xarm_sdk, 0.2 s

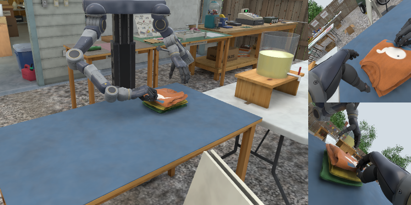R 517 16 63, 7 74 -67, 0 68 74, 0, tips 17 44 119, 23 59 123, 6 59 122, -10 40 63, -21 39 56. L 431 189 133, 9 -8 -99, -97 -24 -7, 96, tips 15 16 121, 21 -108 122, 4 -110 124, -12 -110 120, -28 -107 100. Base. Camera 1772 -441 639, -86 32 -41, 33 94 3
right.set_servo_cartesian([517.2, 15.7, 62.6, 132.5, 2.5, 177.0])
right.set_gripper_position(0)
right.move_thumb(16.6, 44.5, 119.2)
right.move_index(22.6, 59.0, 123.2)
right.move_middle(6.2, 59.1, 121.9)
right.move_ring(-9.9, 40.0, 62.9)
right.move_little(-20.9, 39.1, 56.3)
left.set_servo_cartesian([430.7, 189.4, 133.3, -175.9, -5.8, -76.3])
left.set_gripper_position(850)
left.move_thumb(14.7, 15.7, 121.4)
left.move_index(21.0, -108.3, 122.2)
left.move_middle(4.2, -109.8, 124.0)
left.move_ring(-12.0, -109.8, 120.4)
left.move_little(-27.9, -107.1, 100.4)
base.move(0.0, 0.0, 0.0)

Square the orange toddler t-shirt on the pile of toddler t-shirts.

right.set_servo_cartesian([517.6, 16.4, 61.4, 133.3, 2.5, 177.0])
right.move_thumb(17.9, 57.7, 112.9)
right.move_index(21.8, 50.6, 120.2)
right.move_middle(5.3, 52.3, 119.3)
right.move_ring(-10.0, 40.0, 60.6)
right.move_little(-20.4, 39.6, 54.3)
left.set_servo_cartesian([430.6, 189.2, 133.4, -175.9, -5.8, -76.3])
left.move_thumb(14.9, 15.6, 121.4)
left.move_index(20.9, -108.4, 122.2)
left.move_middle(4.2, -109.8, 124.1)
left.move_ring(-12.1, -109.7, 120.4)
base.move(0.0, -0.1, 0.0)
